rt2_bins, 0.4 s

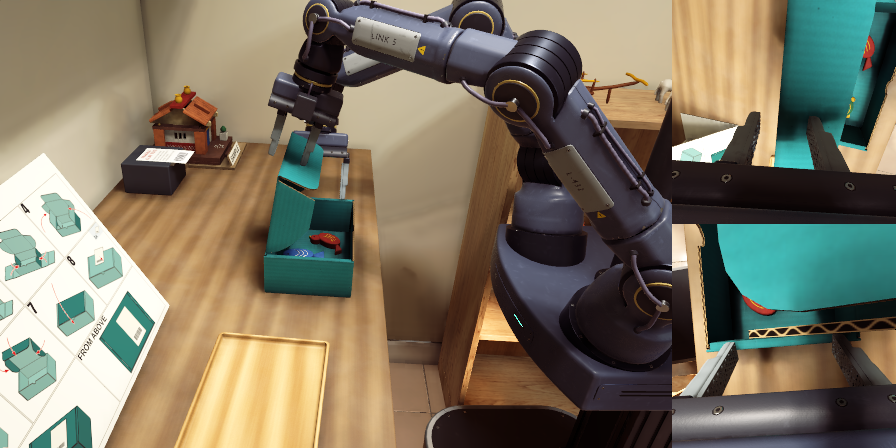R 539 -195 915, 3 40 -92, 100 -7 0, 92. L 593 -56 1055, 28 -2 -96, -96 7 -28, 45. Base. Camera 567 791 1393, -6 -87 -49, -100 4 5

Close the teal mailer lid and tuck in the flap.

0 128 128 128 128 128 128 41 92 131 107 126 105 128 166 128 128 128
